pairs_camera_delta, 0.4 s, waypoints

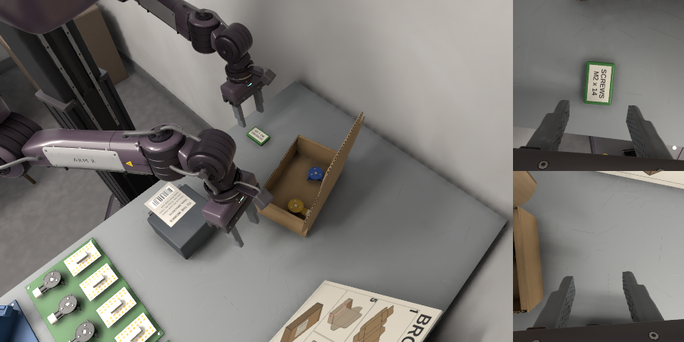R -22 118 676, 23 69 69, -52 69 -51, 50. L -15 -150 898, 17 64 75, -68 62 -38, 60. Base. Camera 749, -2 -54 -84

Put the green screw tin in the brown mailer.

R: position x=+0 y=+0 z=+0 | L: position x=+10 y=+38 z=+46 | base forward=+0 left=+0 turn_left=+0.0
